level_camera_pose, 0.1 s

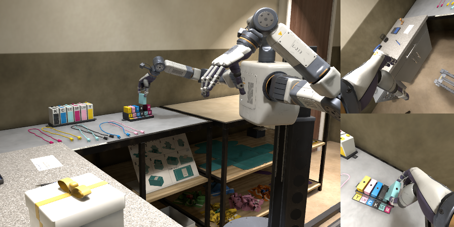R -171 314 1931, -16 98 -11, -60 -1 80, 32, tips 15 14 124, 15 78 125, 7 45 63, -10 42 56, -22 41 51. L 157 143 927, 0 100 0, 98 0 19, 96, tips 15 12 123, 21 -106 124, 4 -106 125, -13 -107 122, -28 -104 102. Base. Camera 458, 0 22 98, 100 0 0
R457578733484598489440499580032t500500500i500500500m500500500r500500500l500500500 L539536482500600500598500519096t500500500i500500500m500500500r500500500l500500500 B500500500

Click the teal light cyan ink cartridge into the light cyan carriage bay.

R457580733486599490440499580017t501513499i501489499r500500501
